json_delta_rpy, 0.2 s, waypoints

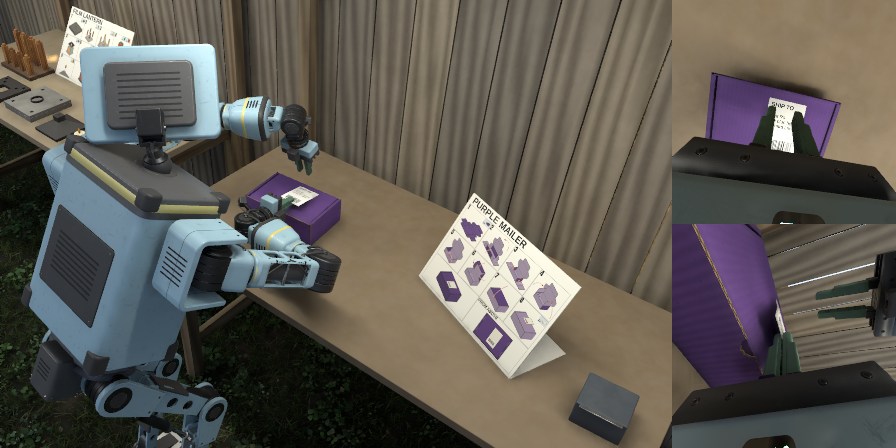R 569 16 107, 98 17 -14, 14 0 99, 0. L 659 43 172, 26 4 -96, 17 -98 0, 24. Base. Camera -543 -1180 1324, 58 52 -62, 69 -72 4

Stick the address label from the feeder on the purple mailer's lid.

{"right": {"position": {"x": -2.2, "y": 0.0, "z": -6.0}, "grip": 0.01}, "left": {"position": {"x": -3.8, "y": -6.2, "z": -29.0}}, "base": {"forward": -0.1, "left": -0.1, "turn_left": 0.0}}
